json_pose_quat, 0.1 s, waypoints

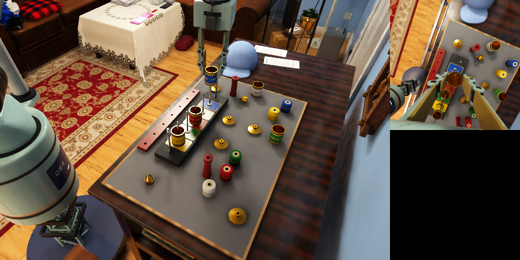R 685 252 202, 0 0 -100, 97 -26 0, 47. Camera 622 -562 707, 0 70 -71, 100 0 0
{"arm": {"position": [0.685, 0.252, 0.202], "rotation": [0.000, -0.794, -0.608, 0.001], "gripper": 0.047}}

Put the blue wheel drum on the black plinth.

{"arm": {"position": [0.685, 0.252, 0.192], "rotation": [-0.001, -0.793, -0.609, 0.000], "gripper": 0.042}}
